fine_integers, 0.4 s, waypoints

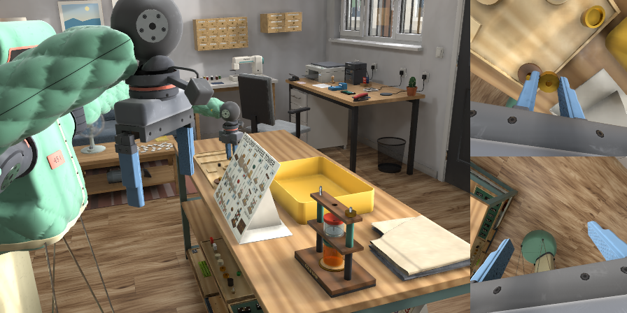R 587 -652 521, 0 0 -100, -43 -90 0, 110. L 633 611 122, 0 0 -100, 72 -69 0, 28. Base. Camera 707 -1216 742, -3 95 -32, 100 2 -5
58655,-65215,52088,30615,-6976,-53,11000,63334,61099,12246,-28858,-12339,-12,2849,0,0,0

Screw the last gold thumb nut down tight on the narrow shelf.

58719,-65266,52024,30623,-6978,-56,11000,65486,56399,26243,-28167,-13902,69,120,-2,1,0
